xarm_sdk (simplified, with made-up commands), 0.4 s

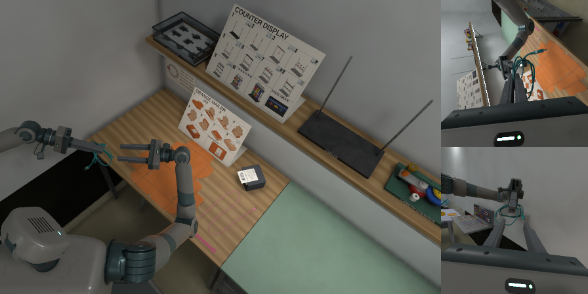R 539 -92 1223, 1 100 0, 100 -1 0, 51. L 526 -11 1256, -1 -93 -38, 0 38 -93, 5. Base. Camera -154 -392 2308, 57 -10 -82, -1 -99 11
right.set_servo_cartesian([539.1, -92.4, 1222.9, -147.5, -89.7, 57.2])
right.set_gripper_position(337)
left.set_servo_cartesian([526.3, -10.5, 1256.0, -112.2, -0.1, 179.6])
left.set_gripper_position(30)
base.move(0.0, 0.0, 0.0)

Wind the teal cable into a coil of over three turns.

right.set_servo_cartesian([540.8, -53.0, 1168.3, -229.6, -75.8, 133.9])
left.set_servo_cartesian([561.0, -21.8, 1207.1, -136.6, 7.1, 172.8])
left.set_gripper_position(0)
